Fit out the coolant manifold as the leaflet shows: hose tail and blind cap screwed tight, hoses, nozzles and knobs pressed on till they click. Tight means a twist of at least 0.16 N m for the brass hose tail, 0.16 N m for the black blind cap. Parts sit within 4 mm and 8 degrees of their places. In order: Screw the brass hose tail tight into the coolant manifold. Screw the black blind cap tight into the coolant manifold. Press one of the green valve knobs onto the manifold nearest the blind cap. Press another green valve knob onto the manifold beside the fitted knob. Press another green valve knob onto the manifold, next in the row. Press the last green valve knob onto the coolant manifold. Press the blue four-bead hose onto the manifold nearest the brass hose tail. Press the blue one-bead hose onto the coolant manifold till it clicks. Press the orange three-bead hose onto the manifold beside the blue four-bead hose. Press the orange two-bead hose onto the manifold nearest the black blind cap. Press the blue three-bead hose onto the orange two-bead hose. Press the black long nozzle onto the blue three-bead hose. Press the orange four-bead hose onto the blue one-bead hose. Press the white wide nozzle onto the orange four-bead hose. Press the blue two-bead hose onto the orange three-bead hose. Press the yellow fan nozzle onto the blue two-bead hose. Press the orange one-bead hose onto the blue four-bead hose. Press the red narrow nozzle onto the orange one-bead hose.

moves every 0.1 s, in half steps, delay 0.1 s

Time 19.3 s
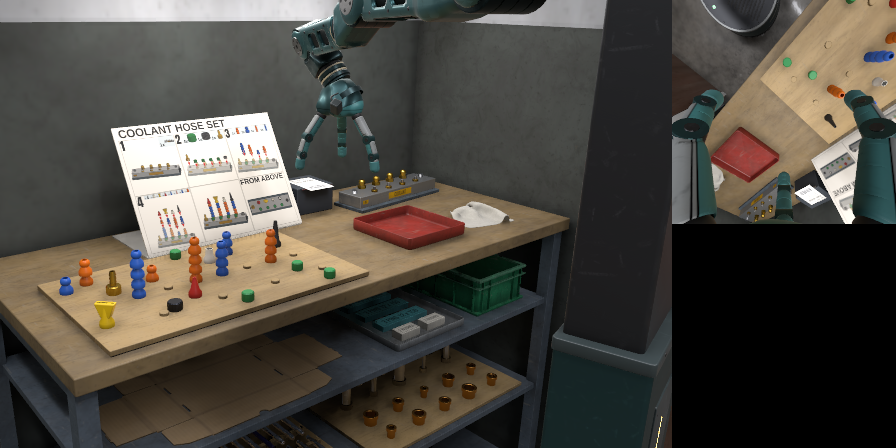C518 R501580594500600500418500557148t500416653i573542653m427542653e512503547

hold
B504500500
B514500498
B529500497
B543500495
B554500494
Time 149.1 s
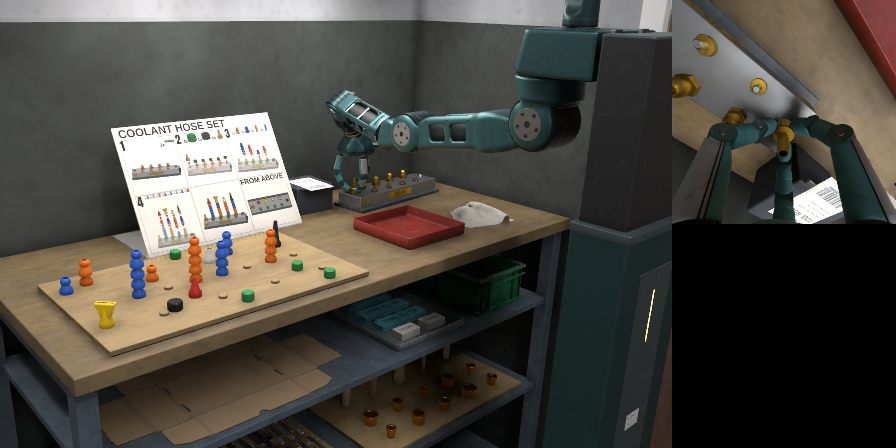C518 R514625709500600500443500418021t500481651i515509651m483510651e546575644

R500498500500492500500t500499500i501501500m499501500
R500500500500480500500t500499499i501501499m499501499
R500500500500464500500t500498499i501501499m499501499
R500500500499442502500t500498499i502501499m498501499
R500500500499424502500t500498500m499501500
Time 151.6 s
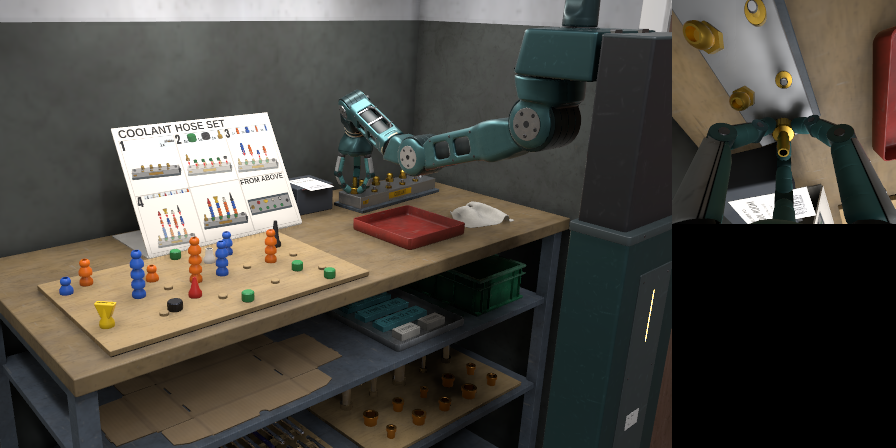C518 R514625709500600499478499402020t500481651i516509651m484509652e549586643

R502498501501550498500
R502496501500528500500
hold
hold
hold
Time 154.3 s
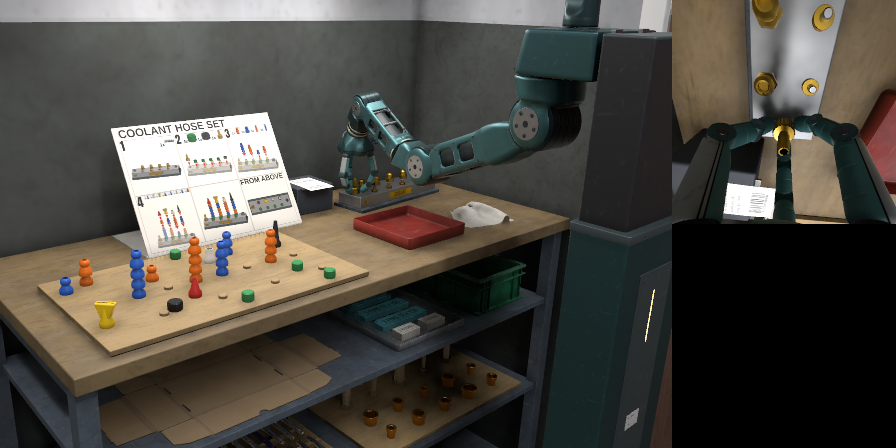C518 R514625710500600500534500406026t500479653i519511652m482511653e555593643

R501502498500508500500t500506497i494497497m508495496
R500500500498522499500t500516492i482490490m521488489
R500500500498542499500t500522488i476486484m527484483
R500500500500572500500t500522489i477487485m526485484
R500498500500594500500t500522489i476486485m526484483
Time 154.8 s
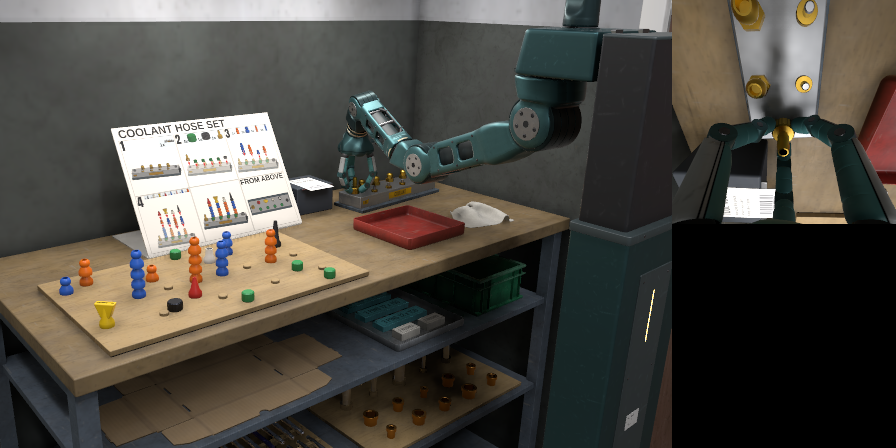C518 R514625709500600499518499402022t500480652i516509652m484510652e553592643

R500498500501588498500t500524488i474485482m529483480
R500498500501566498500t500526485i471483478m532481476
R501498498501536498500t500527484i469482476m533480474
Rm533480475
Rm532481476
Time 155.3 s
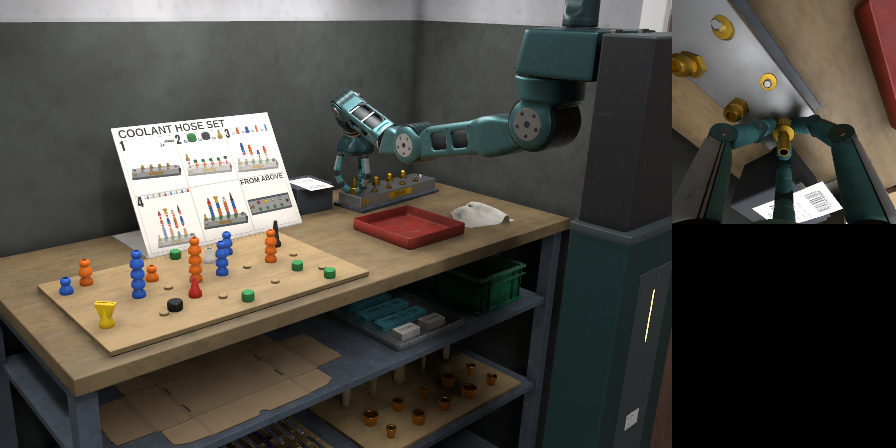C518 R514625709500600500458500409021t500480652i516509651m484509652e547581643

R504498500500504500500
hold
R504498500500502500500
Ri469481476m530482477
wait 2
R504498500500510500500i469481476m530481477
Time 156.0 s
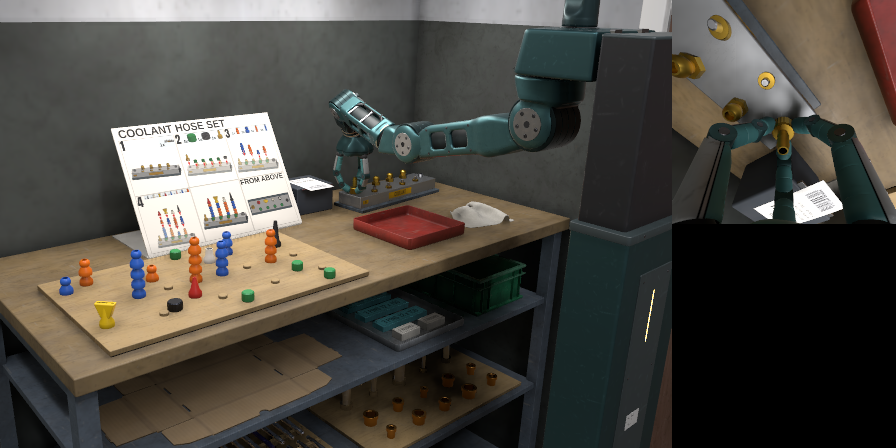C518 R514625709501600500457500410020t500480652i516509651m485508651e547580643

R504498500500520500500i469481476m530481477
R504498500499524502500i470481476m530481477
R504498500499522502500i469480476m530481477
R505498498498514499500i469480476m530481477
Ri469480476m530481477
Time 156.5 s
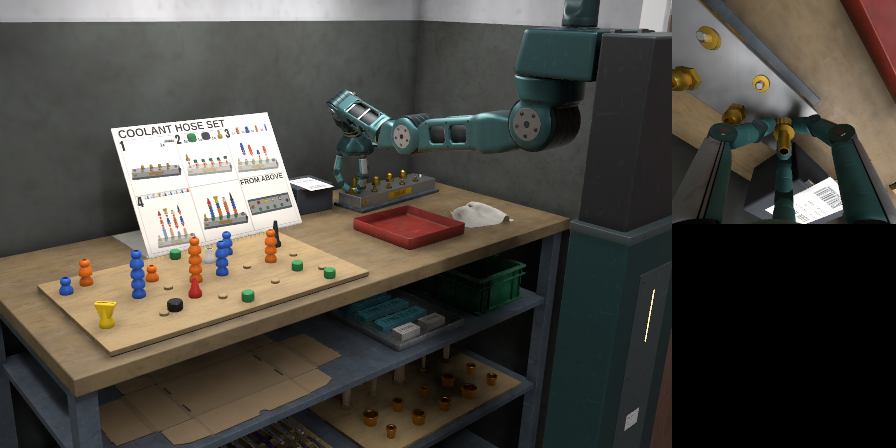C518 R514625710500600500445500417020t500481652i516510651m485509652e546575644

R503498499500502500500i470480476m531480476
Ri470480476m531480476
Ri470480476m531480476
Ri470480476m531480476
Ri470480476m531480476
Ri470480476m531480476
Rt500522489i476484484m524484484
Rt500508497i491494496m509494496
Rt500499500i501500500m500500501
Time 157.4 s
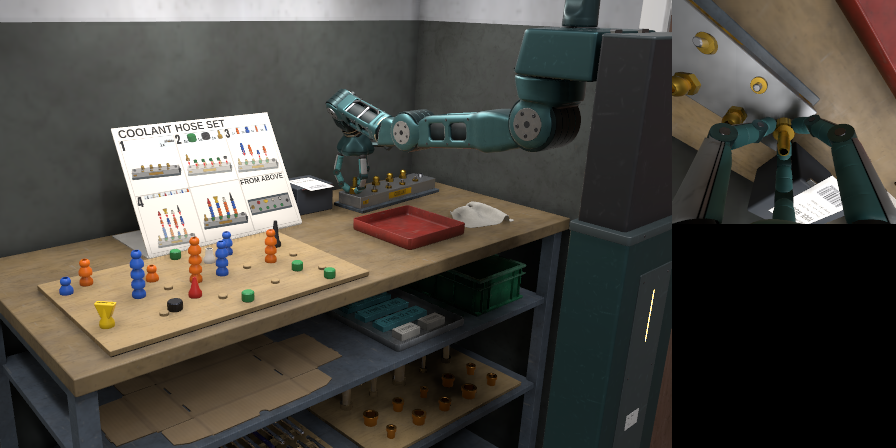C518 R514625710500600500443500418021t500481652i516509651m484509652e545574644

Rt500499500m499500500
Rt500498499i501501499m499500499
Rt500498500i502501500m499500499
Rt500498500i502501500
Rt500499500m500500499
hold
Rt500501500
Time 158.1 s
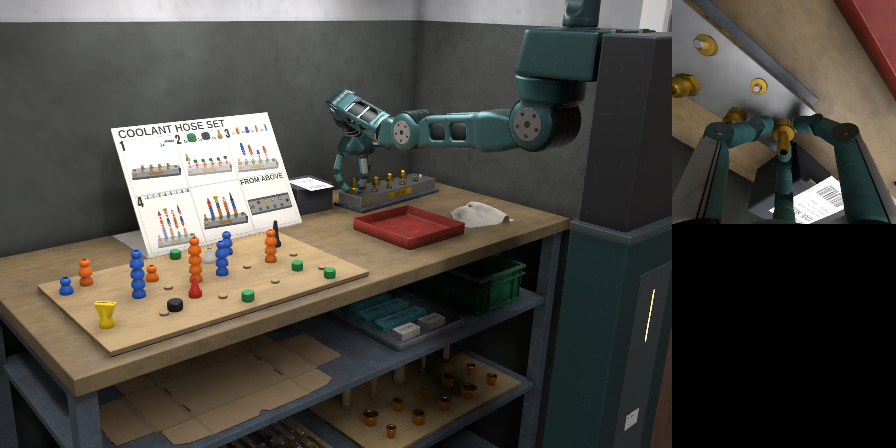C518 R514625709500600500443500418028t500477652i520511652m481511652e546574644

Ri499500500
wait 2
R503470502
R507444508500498500500m501499500
R523442529505490498500m500500499
R542464549509480496500t500499500i501501500m498501500
R559484570515474494500t500498500
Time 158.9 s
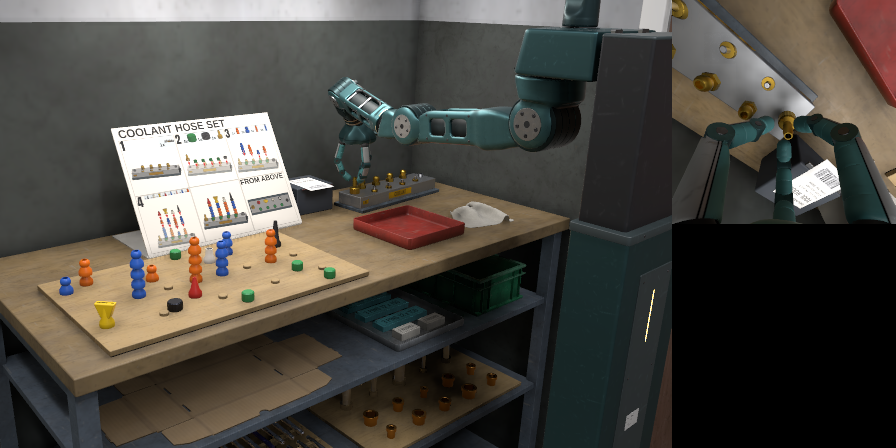C518 R516617712500600501445501417027t500478652i519511652m482511652e546571646

R569494582517470494500m498501501
R575502588517466494500i501501501
R575500588519466495500
R575500588519466495500
R571500586519468495500
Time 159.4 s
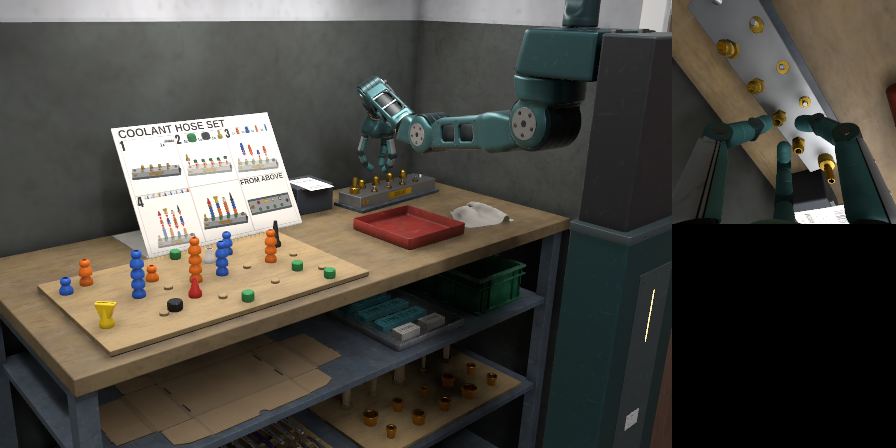C518 R533615733503599516470516406031t500476652i521512652m479512652e558577652

R564502577519468495500
R554506567518472496500
R543514554511482497500
R534518542
R519512524502498501500
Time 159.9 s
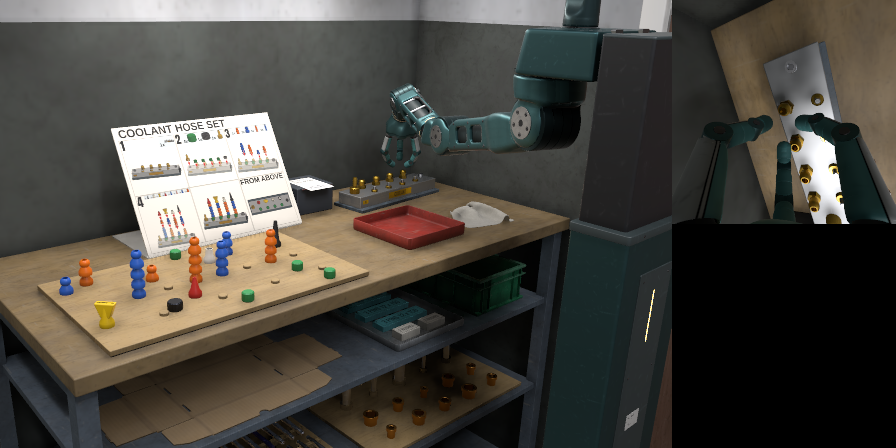C518 R549616752502595530495530405032t500476652i521512653m479512652e570578657

hold
hold
hold
hold
hold
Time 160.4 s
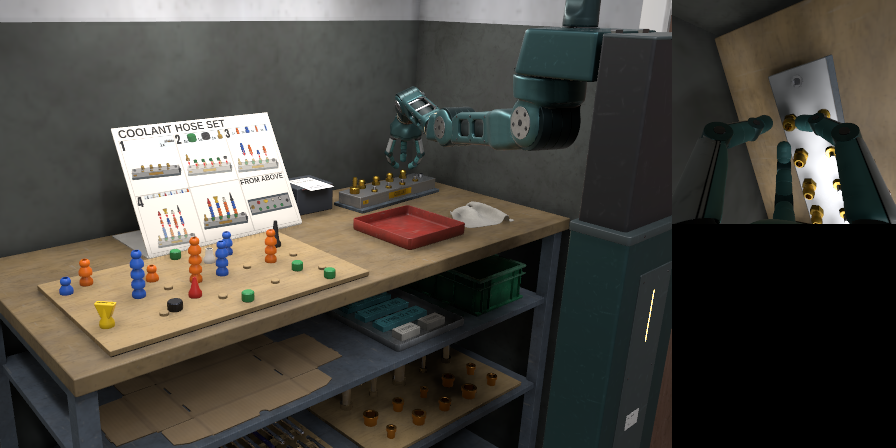C518 R551617755502595531495531405032t500476652i521512653m479512652e571574659

R498518499
R498534499
R499538497
R498526499502500501500
R500514500
